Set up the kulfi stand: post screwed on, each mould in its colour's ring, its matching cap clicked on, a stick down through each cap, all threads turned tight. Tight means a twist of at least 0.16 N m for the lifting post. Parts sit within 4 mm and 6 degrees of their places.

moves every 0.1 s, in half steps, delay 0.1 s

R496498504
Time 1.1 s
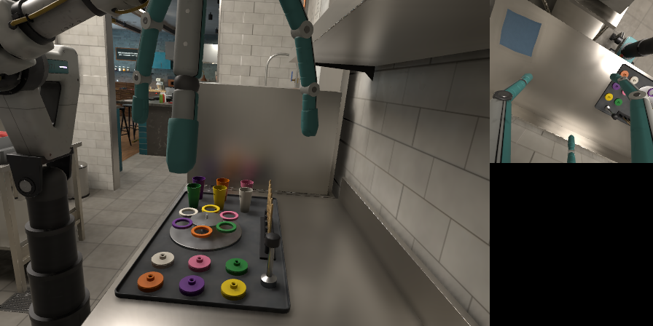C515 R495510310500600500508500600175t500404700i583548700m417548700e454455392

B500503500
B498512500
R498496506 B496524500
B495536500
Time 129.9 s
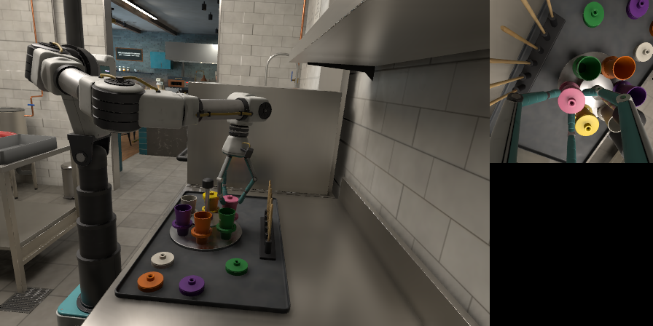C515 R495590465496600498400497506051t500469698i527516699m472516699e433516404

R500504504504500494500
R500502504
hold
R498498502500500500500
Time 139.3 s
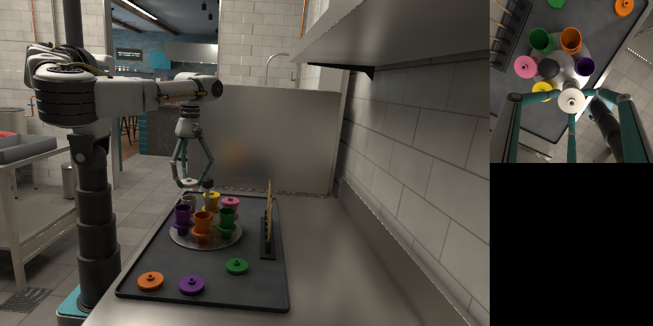C515 R462579468500600499400500506051t500469698i528516699m472517699e420512392

R495538512481500491500
R495532512479500487500i480488494m520486494
R495528510477500487500
R496520508483500491500
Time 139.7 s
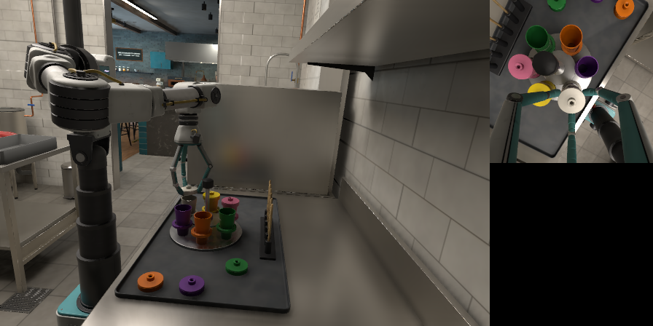C515 R462586469506599489400506505051t500469698i527516699m472517699e425515396

R498514504
R500506498
R502504494
R502502492504500502500e483492483
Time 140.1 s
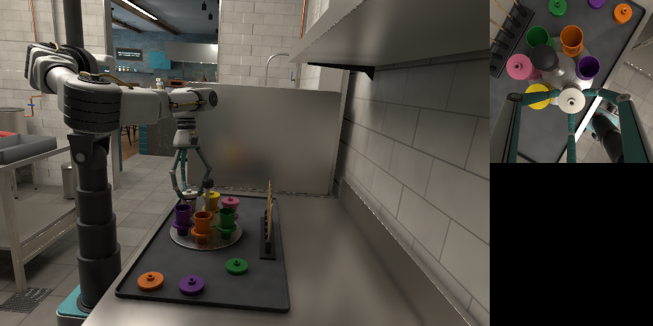C515 R462589469508598483401509505051t500469698i527516699m472516699e427515397

R504502492510500505500
R504502492517500509500
R504504492521500511500
R504506494523500511500
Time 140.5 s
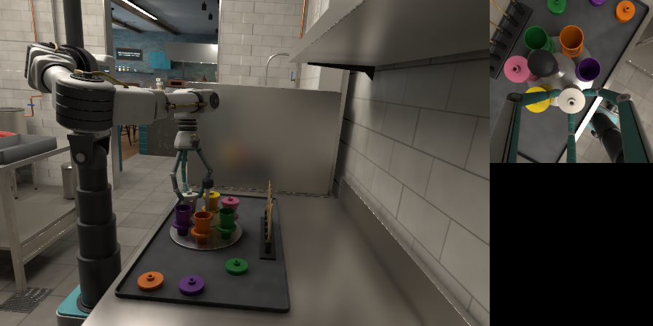C515 R463589467505599489400505505051t500469698i527516699m472516699e422515394

R502506496519500509500
R498504500512500505500
R496504504
R496502506
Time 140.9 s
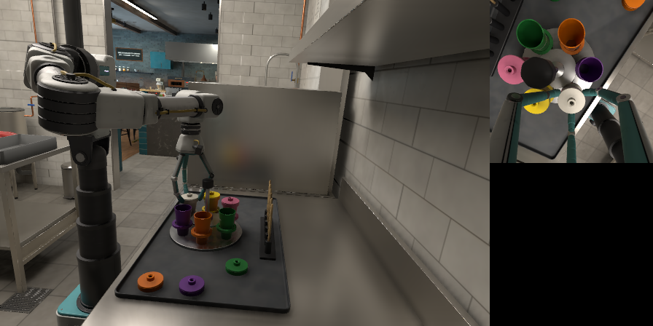C515 R463591467500600499400500506051t500469698i527516699m472516699e419516391

hold
hold
hold
R498504502t500519495i476484492m525485491
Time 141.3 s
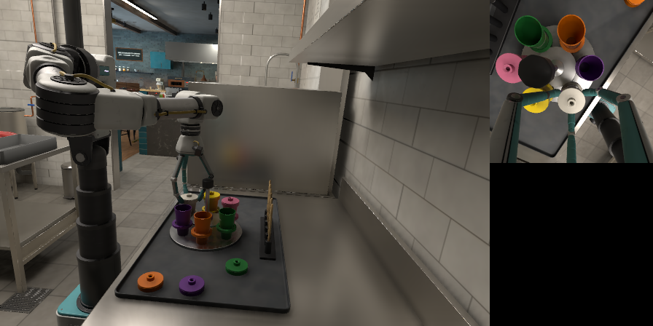C515 R462591468500600500400500506051t500469698i527516699m472516699e419516391

R498510502t500530491i463477485m539477484
R498518502t500533489i459475482m541475482
R498522502
R498524502t500532490m540474482
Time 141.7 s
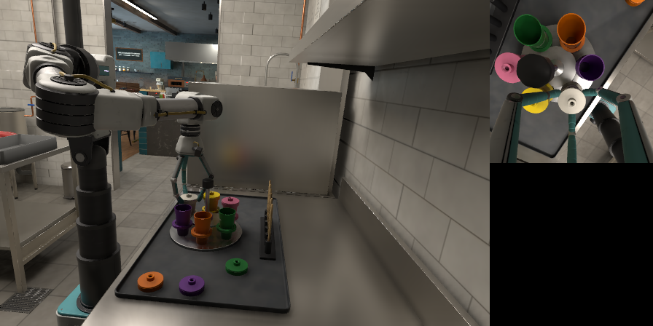C515 R462592468500600500400500506050t500470698i527516699m473517698e419516391

R498524500
R498524500i458475483m540475484
R498522500
R498510500
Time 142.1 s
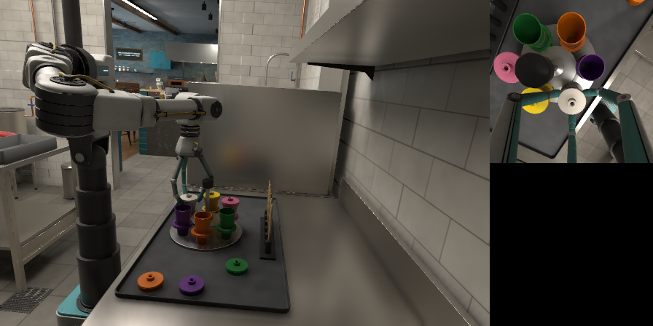C515 R462592468500600500400500506050t500470698i527516698m473517698e419517391

R500498500
R500496500
hold
hold
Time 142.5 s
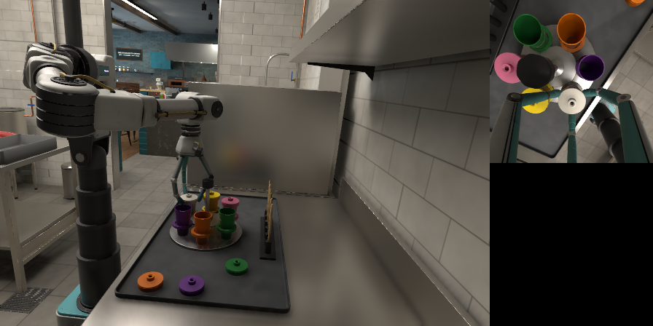C515 R462592468500600500400500506050t500470698i527517699m473517698e419516391

hold
R498498502500498500500t500517496i478487494m522487494
Rt500501500i500500501m500500501
Rt500499500i501500500m499500500
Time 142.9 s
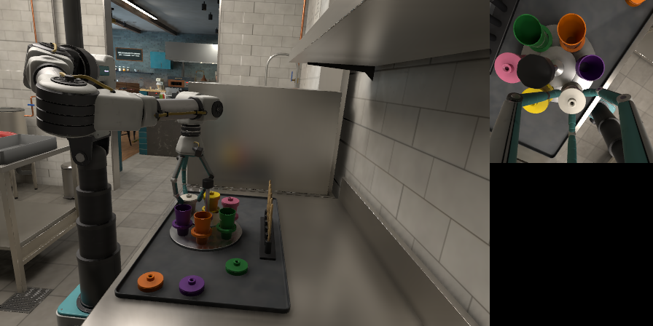C515 R462592468499600500400499505052t500470698i528518699m472518699e419516391

R498498502500498500500t500498500i501500500m499500500
R498494502i501500499m499500499
R498484502t500498500i502501500m499501500
R498468502t500490500i508504500m493504500
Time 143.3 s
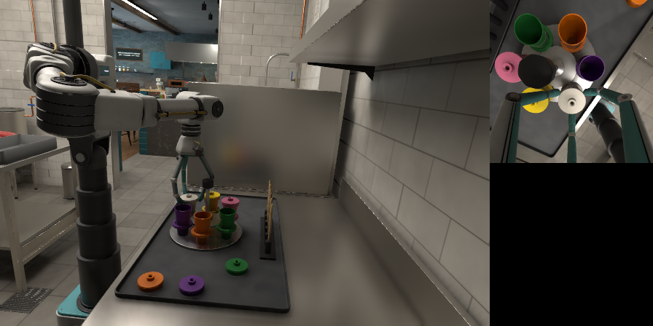C515 R462591467499600500400499504056t500467698i530518699m470519699e419516391

R498452502t500489501i509504500m492504500
R498436504500502498500t500492501m493502500
R498424502
R498404502m499500501
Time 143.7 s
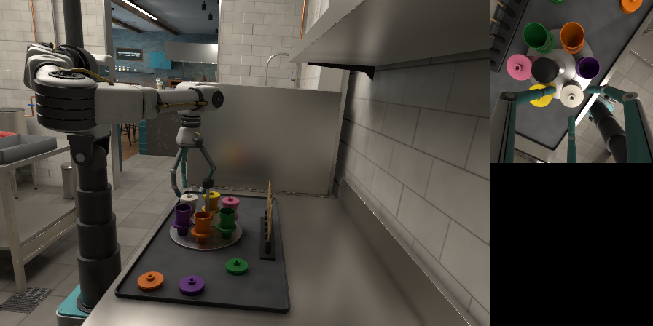C515 R463582468500600500400500505076t500456699i538522699m462522699e419513391

R498388496500502500500t500499500
R502394470
R509414439
R517454409e440470459
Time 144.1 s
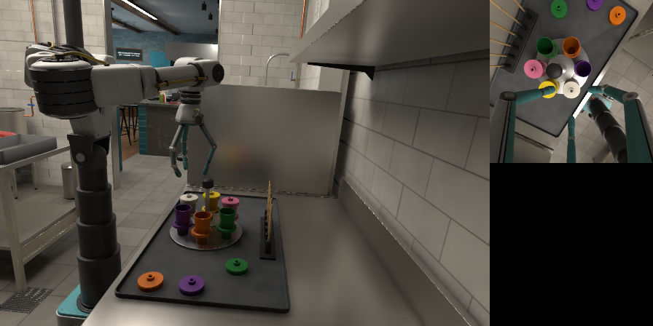C515 R463565463500600500400500505077t500455699i539522699m461522700e417506389

R524488391
R538520388
R550540393
R565552406
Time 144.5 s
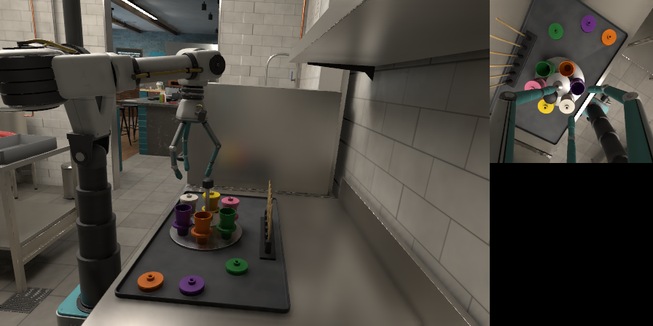C515 R469566445500600501400500506077t500455699i539522699m462522700e407504382

R573558416
R580562423
R582562427498500498500
R582564427
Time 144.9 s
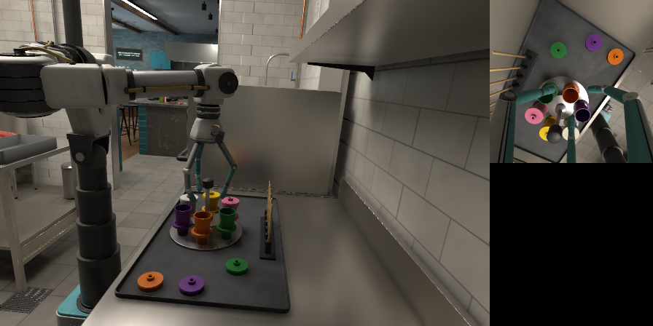C515 R483576431499600501400499505077t500455699i539522699m462522700e408507383

R580564425
R578566428
R574570430
R561578445
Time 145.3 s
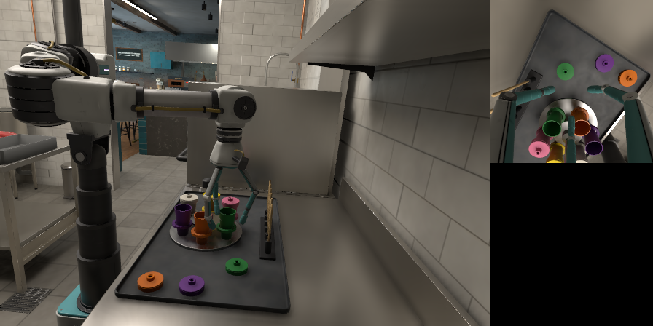C515 R496588418499600501400499505077t500455699i539522699m462522700e413511387

R546582459
R525576477
R511560489
R502538498
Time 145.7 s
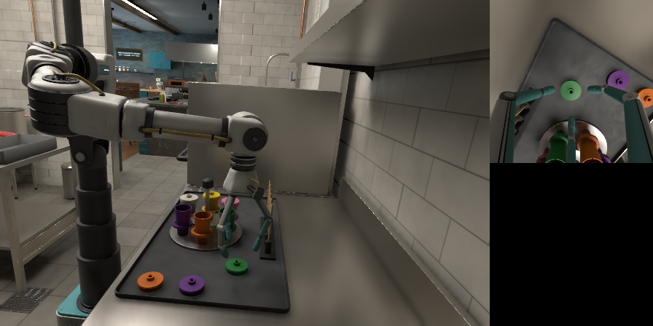C515 R503601412499600500400499506077t500455699i539522699m462522700e417516390

hold
hold
hold
hold
R498518502t500503501i498499501m503498500
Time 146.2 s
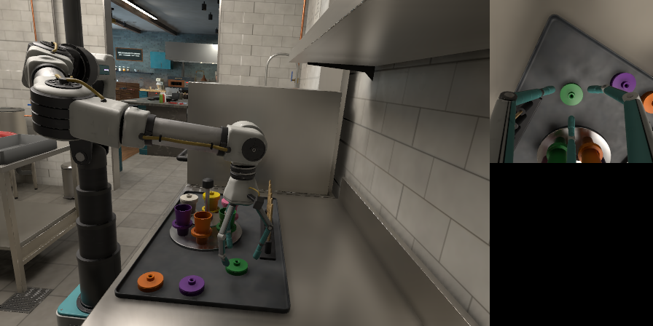C515 R503604412500600500400500506077t500455699i539522699m462522700e417517390

R498538502t500505501i496498501m504497500
R498546502t500505500m504497500
R498538502t500506500i495497500m505497500
Rt500506500i495497500m505498500
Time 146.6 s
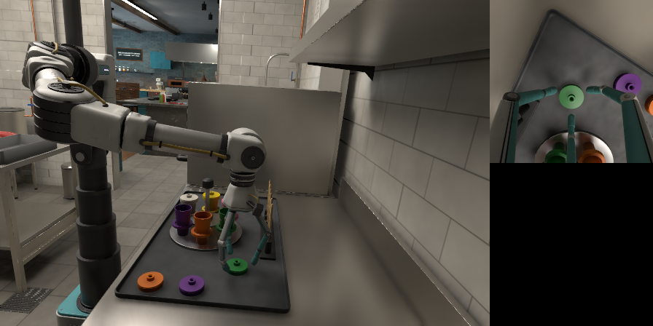C515 R503610412500600500400500505067t500461700i535520700m466519700e417520392

R496508502t500505500i495497500m505498500
Rt500506500i495497500m505497500
Rt500506500i495497500m505497500
Rt500501499i499499499m501499499
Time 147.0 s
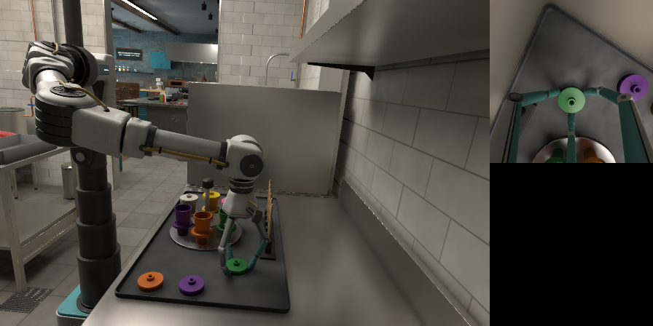C515 R503612412500600500400500506054t500468700i529517700m471517700e417521392

Rt500507498i491494497m509494497
Rt500513496i483490495m517490495
Rt500518496i478487494m522487494
R498490502
R498476502
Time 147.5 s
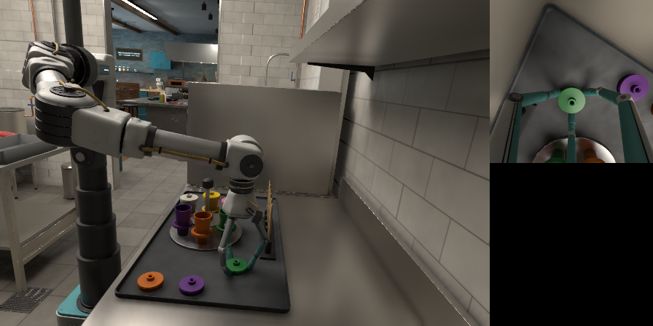C515 R503612412500600500400500506051t500469699i528517699m473517699e417521392

R497460510
R493446522m521487494
R488432539
R485414553e504464492
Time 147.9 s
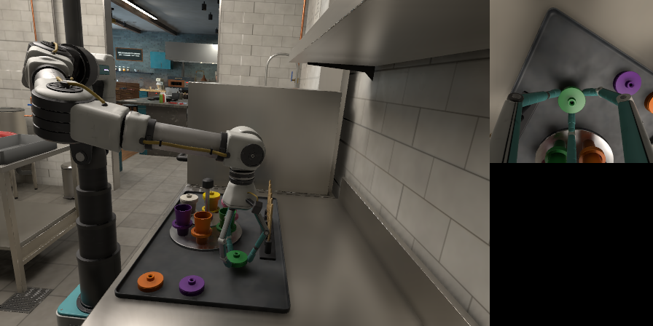C515 R502604415500600500400500506051t500469699i528517699m473517699e417518390

R483402563e506462494
R482398567
R478402575
R477412585
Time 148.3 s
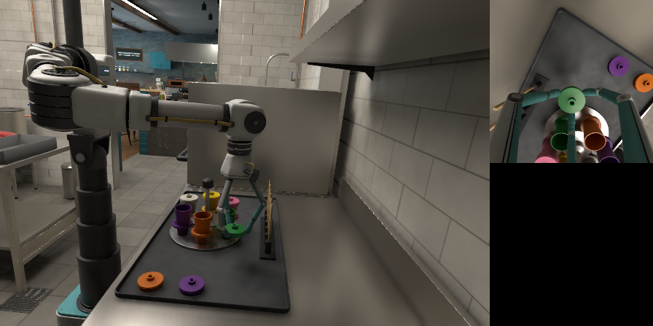C515 R500588425501600500400501506051t500469699i528517699m473517699e417511389

R475432594
R473452596
R475472588
R480482573
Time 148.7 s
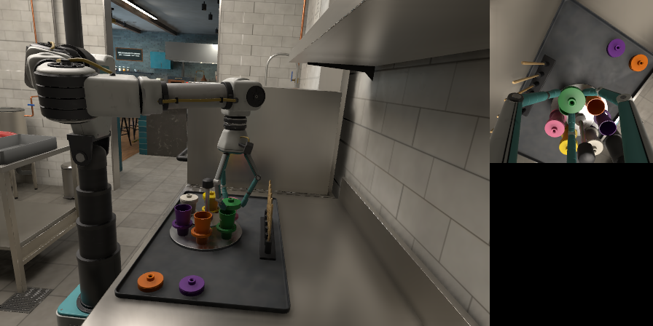C515 R496579440500600500400500506051t500469699i528517699m473517699e421509392

R485488551
R490492529
R495496512
hold
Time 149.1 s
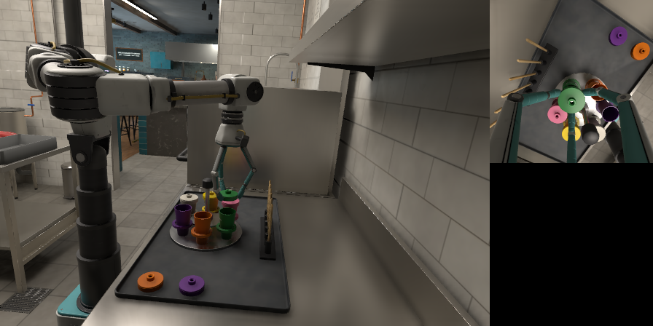C515 R494578447500600500400500506051t500469699i528517699m473517699e423509393

hold
R504514502502500504500
R508530500504500508500
R510540499507500512500
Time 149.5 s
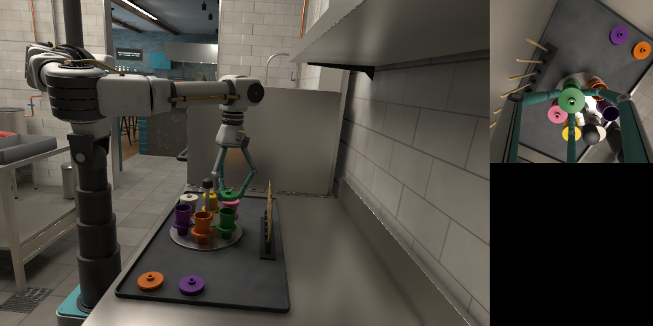C515 R494580447498600501400498506051t500469699i528517699m473517699e424510394

R510538497509500516500
R506534498513500519500
R504528498513500519500
R502520500511500515500
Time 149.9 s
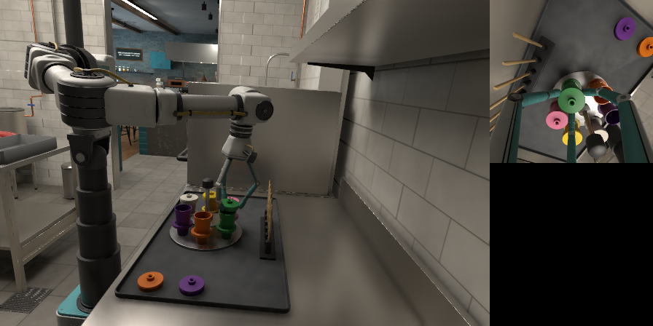C515 R495586446488599508401487505051t500469699i528517699m473517699e427514397

R500514500
R494506504
R490502507498500498500
R488500509496500494500
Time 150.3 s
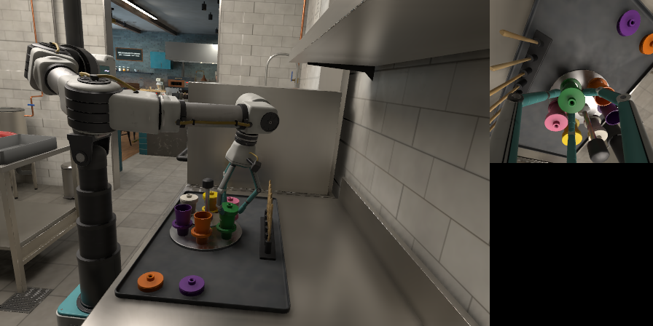C515 R495589447484598510401484505051t500469699i528517699m473517699e427515398

R488502509493500488500
R489502511489500483500
R488502509487500479500
R490504507487500481500
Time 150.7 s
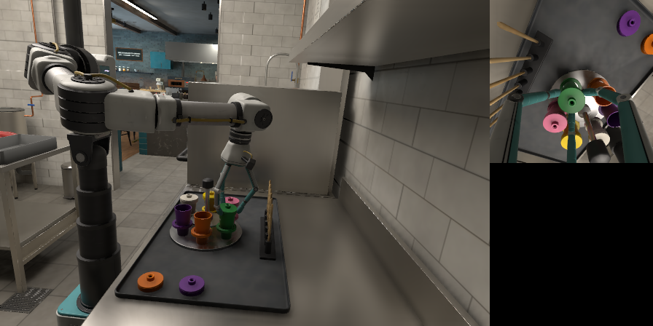C515 R494590447493600505400492505051t500469699i528517699m473517699e425515396

R492504506489500483500
R496506502
R498504500
R500502500
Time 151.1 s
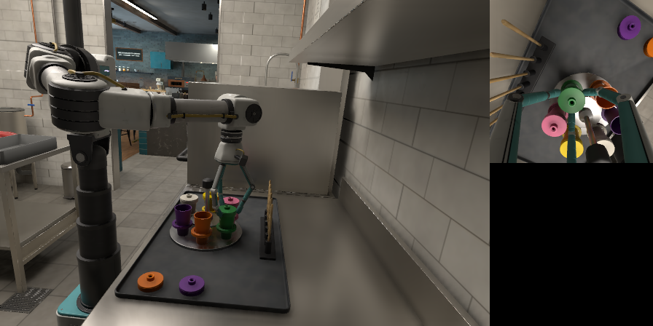C515 R494591447500600500400500506051t500469699i528517699m473517699e423515394

hold
hold
hold
R498504502t500520495i474484492m526483492
R498510502t500531490i461477484m539476484
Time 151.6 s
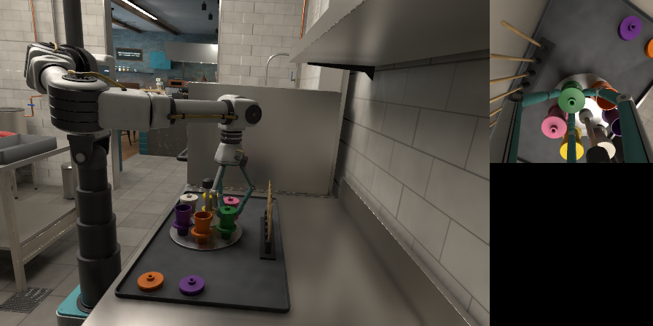C515 R494591447500600500400500506051t500469699i528517699m473516699e423515394

R498516502t500534489i457475482m542474482
R496522502498500500500t500534489
R496524502i457474482m542473482
R496526502
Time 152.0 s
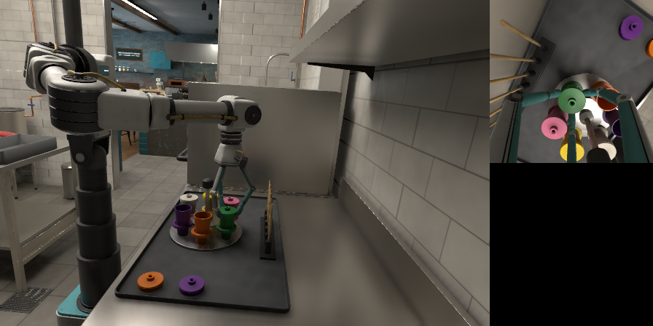C515 R494592447501600500400501506050t500470698i527517699m473517699e423515394

Rt500534489m542474482
R496522500
R496510500
R496498500
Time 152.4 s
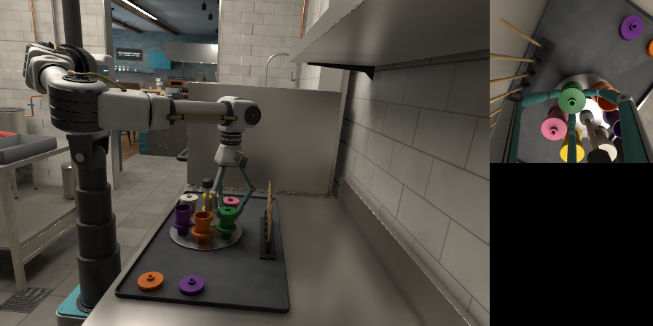C515 R494592447501600499400501506050t500470698i528517699m474517698e423515394

R496496500
hold
R496498502
hold
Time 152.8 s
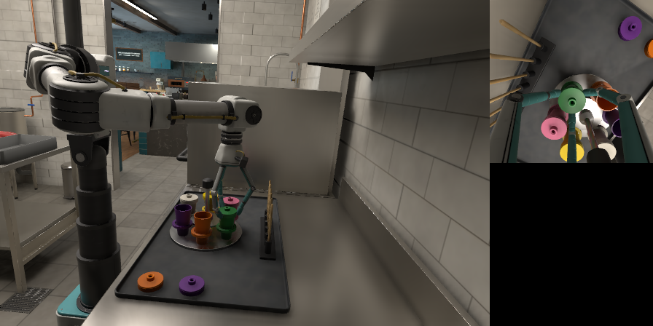C515 R494592447500600499400500505050t500470698i528517699m474517699e423515394

hold
R498498502500498500500t500517495i477487493m522486493
Rt500499500i500500501m500500501
R498498502500498500500i501500500m499500500
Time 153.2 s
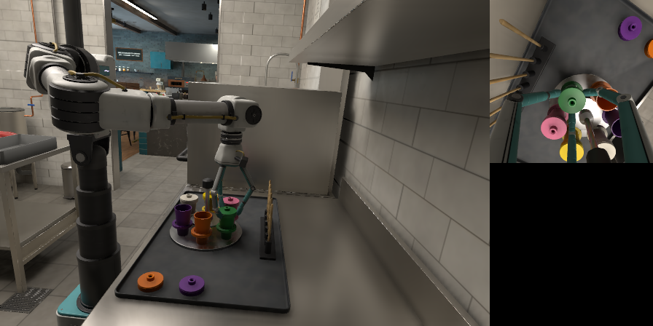C515 R494592447500600499400500505052t500469698i528517699m473517699e423515394

Rt500499500i501501500m499501500
R498492502t500499500i501501500m499501500
R498484502t500498500i502501500m499501500
R498466502t500491501i507504500m493504500
R498452500t500489501i508504500m491504500
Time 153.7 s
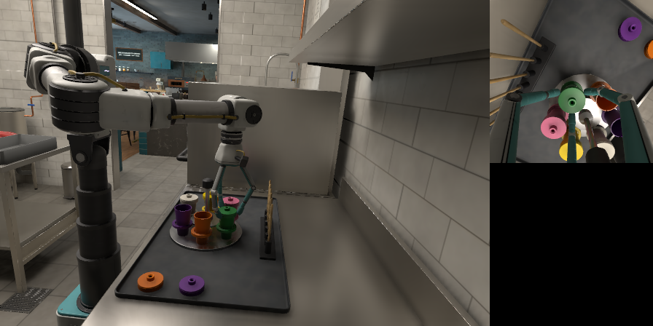C515 R494590447500600499400500504058t500466698i531519699m470519699e423514394

R497440488
R498440470500502500500
R500460434t500499500
R502488398e458484466
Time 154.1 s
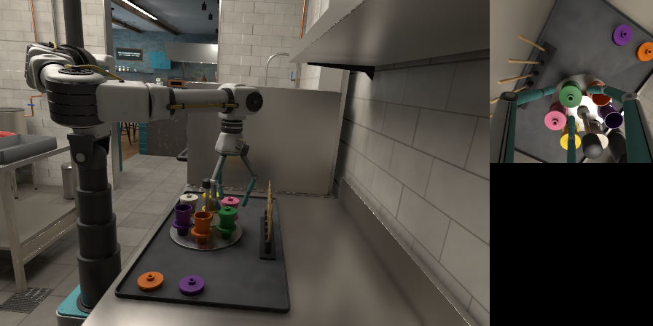C515 R494581444500600499400500505076t500456699i538522699m462522699e421511392

R501512374
R499526366
R483540373
R467552380
